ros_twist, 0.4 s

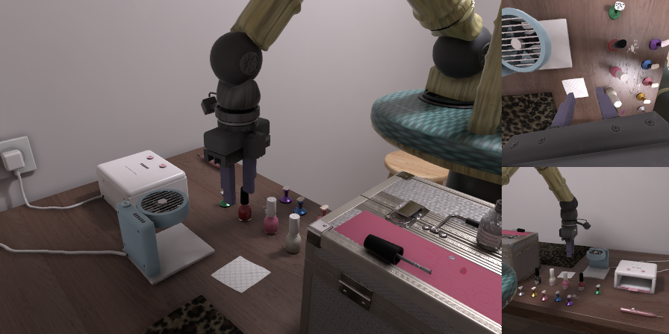R 169 534 135, 1 0 -100, 16 -99 0, 39. Camera -271 888 461, 68 -59 -44, -66 -75 -1

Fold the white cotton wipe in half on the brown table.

twist: {linear: {x: -0.073, y: 0.089, z: -0.142}, angular: {x: 0.01, y: -0.01, z: 0.09}}
gripper: {position: 0.035}
